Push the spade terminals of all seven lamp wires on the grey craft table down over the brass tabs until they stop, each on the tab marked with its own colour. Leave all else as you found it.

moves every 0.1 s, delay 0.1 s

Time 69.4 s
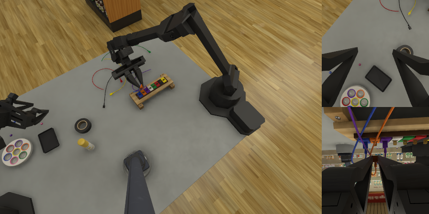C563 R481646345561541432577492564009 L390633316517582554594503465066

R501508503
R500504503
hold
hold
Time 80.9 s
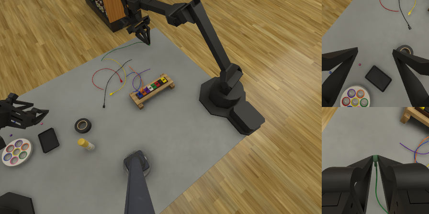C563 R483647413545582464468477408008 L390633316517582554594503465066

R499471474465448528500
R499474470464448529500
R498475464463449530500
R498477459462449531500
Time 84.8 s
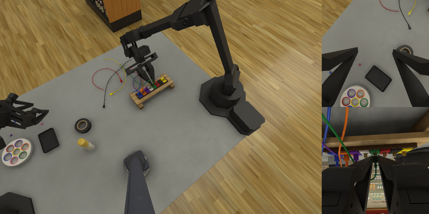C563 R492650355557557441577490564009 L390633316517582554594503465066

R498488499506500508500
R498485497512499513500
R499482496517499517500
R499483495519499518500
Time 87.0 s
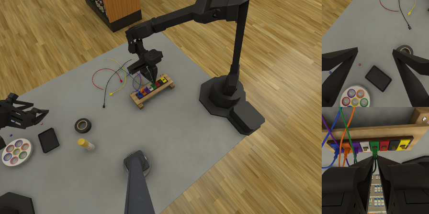C563 R493647354539584463578492562005 L390633316517582554594503465066

hold
R502508502501499499500
R507516502502498496500
R511523498502497494500
R514527495502496493500
R512527500503496493500
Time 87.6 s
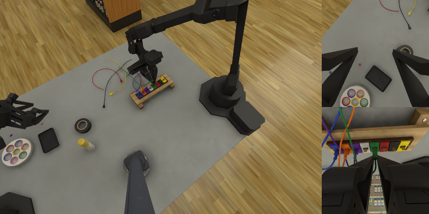C563 R493648354539584463578492563005 L390633316517582554594503465066

R510526506503498494500
R510524508503498494500
R497495500500500502500
hold
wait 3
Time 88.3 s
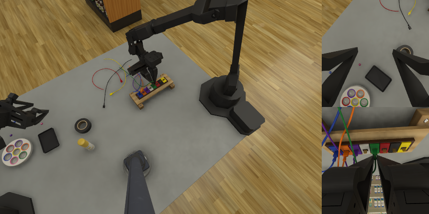C563 R493649354539585463578492563005 L390633316517582554594503465066

R498495501501500502495
hold
R497494501
R497493501
R496491500500500503500
R495488499
R495488499500500504500
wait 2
R495488499500501504520
hold
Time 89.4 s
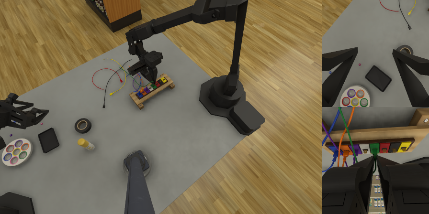C563 R493649354539585463578492563003 L390633316517582554594503465066

hold
hold
hold
hold
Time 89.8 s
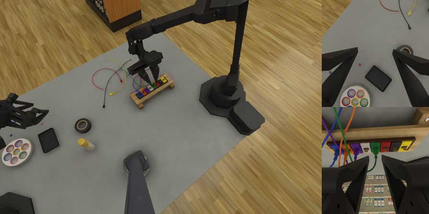C563 R492648353538585463578492562023 L390633316517582554594503465066

R495488502
R491479508501501504500
R487469515503505503500
R482466521509519497500
R480468523514535489500
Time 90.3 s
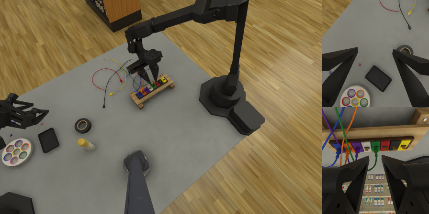C563 R491645355538585463579491561023 L390633316517582554594503465066

R480473520519549482500
R481481516521557478500
R482486513522560476500
R481488512522561475500
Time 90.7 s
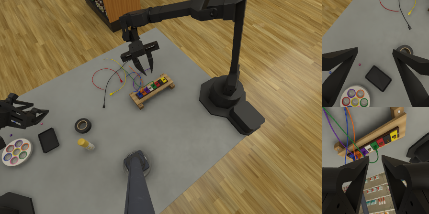C563 R486638361536585461593464508023 L390633316517582554594503465066

R479490511522561475500
R478492511522561475500
R475494511522560475500
R473495511522559474500
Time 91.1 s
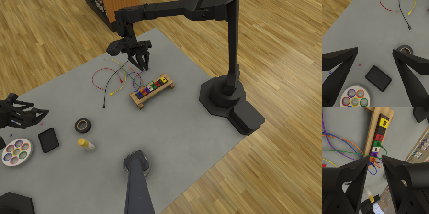C563 R481637363535584459559446440023 L390633316517582554594503465066

R470497511521559474500
R468499511521559474500
R465501512521558475500
R462504513521558475500
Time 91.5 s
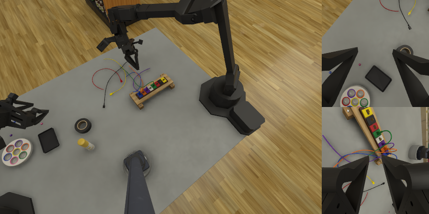C563 R473638366534584457499455411023 L390633316517582554594503465066

R459507512521558475500
R457512512520557476500
R455520510518551480500
R455528508515543484500
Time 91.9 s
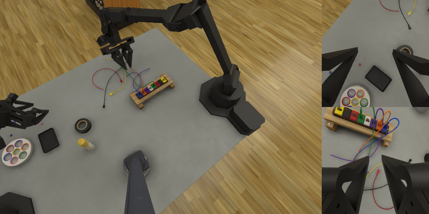C563 R462642369532584456433487427023 L390633316517582554594503465066

R463533504510528491500
R473532500
R483520497
R489508497
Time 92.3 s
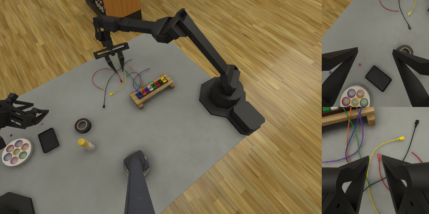C563 R451654372529585456410508457023 L390633316517582554594503465066

hold
hold
R496491495501499504500
R498491491501498504500
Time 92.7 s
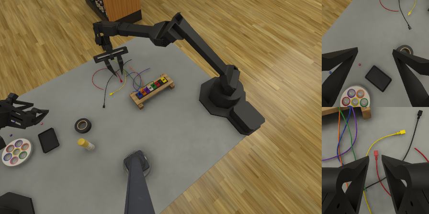C563 R450658371529585456410508458023 L390633316517582554594503465066

R500494488501497504500
R499494488
R499498490501497503500
R499503493501498502500
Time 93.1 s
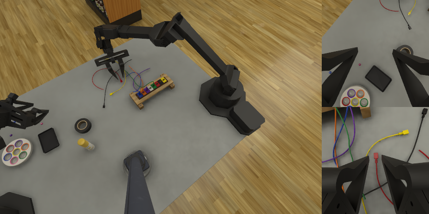C563 R451662369529585456410509456023 L390633316517582554594503465066

R499501496
R498499497500499502500
R498496498
hold
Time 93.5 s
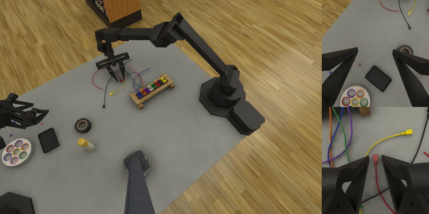C563 R451664368530585457411509456023 L390633316517582554594503465066

R498496498500499501477
hold
R498497498
hold
hold
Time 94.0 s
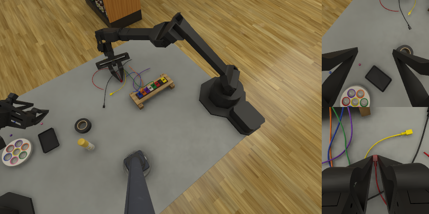C563 R451664368530585456411509456008 L390633316517582554594503465066

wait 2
R495475501501500504500
R493455504501499508500
R495439506497488514500
R497430508492474521500
R503438509486460526500
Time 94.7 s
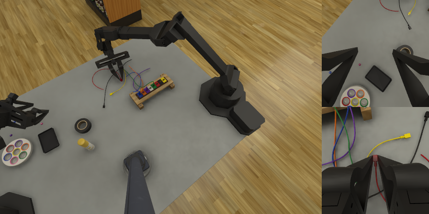C563 R452657368529585456414504450008 L390633316517582554594503465066

R510451508481452527500
R512461506479448529500
R513465505478446530500
R515469504477447530500
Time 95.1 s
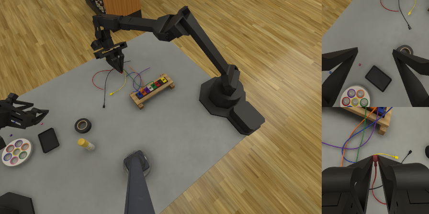C563 R455647370531583454455470416008 L390633316517582554594503465066

R517471503476447530500
R519473503475449529500
R520475502474449529500
R522476501473450529500
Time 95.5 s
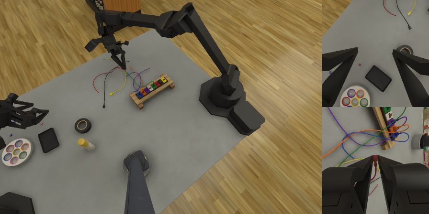C563 R460644370535579450521441422008 L390633316517582554594503465066

R523478500471451529500
R526479498470452530500
R528480497469453530500
R531482496468455530500
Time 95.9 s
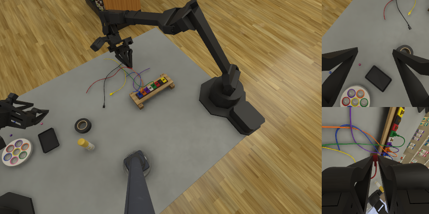C563 R468642369542573446572437471008 L390633316517582554594503465066

R533484494468456530500
R537487491467458529500
R540490488467460529500
R543496484471467524500
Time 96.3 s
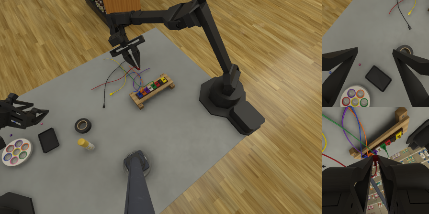C563 R477641367548566442587459526008 L390633316517582554594503465066

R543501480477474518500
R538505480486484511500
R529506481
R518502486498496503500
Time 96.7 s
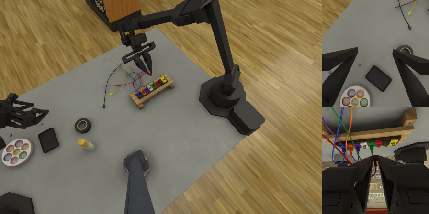C563 R492644361555558440578490562008 L390633316517582554594503465066

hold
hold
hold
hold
